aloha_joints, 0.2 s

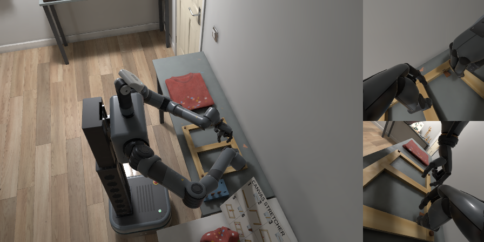R joints 67 64 -79 99 110 -38 -47, 589 -127 83, 11 4 -99, 18 98 6, 6, tips 17 30 124, 25 63 125, 6 44 75, -13 40 67. L joints 33 20 -40 103 20 -85 61, 581 8 101, -12 -22 -97, -99 -4 14, 19, tips 17 -22 124, 26 -71 125, 6 -44 75, -13 -40 67. Torso joints 661. Base. Camera 133 -909 1575, 12 60 -79, 98 -18 2
[0.573, 0.349, -0.706, 1.790, 0.343, -1.488, 1.056, 0.20, 0.017, -0.022, 0.124, 0.026, -0.071, 0.125, 0.006, -0.044, 0.075, -0.013, -0.040, 0.067, 1.173, 1.120, -1.381, 1.736, 1.912, -0.656, -0.817, 0.07, 0.017, 0.030, 0.124, 0.025, 0.063, 0.125, 0.006, 0.044, 0.075, -0.013, 0.040, 0.067, 0.661, 0.000, 0.000, 0.000]

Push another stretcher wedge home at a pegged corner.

[0.614, 0.315, -0.613, 1.721, 0.490, -1.450, 1.023, 0.19, 0.017, -0.022, 0.124, 0.026, -0.071, 0.125, 0.006, -0.044, 0.075, -0.013, -0.040, 0.066, 1.150, 1.276, -1.408, 1.885, 1.927, -0.626, -0.796, 0.06, 0.017, 0.030, 0.124, 0.025, 0.063, 0.125, 0.006, 0.044, 0.075, -0.013, 0.040, 0.066, 0.662, 0.000, 0.000, 0.000]
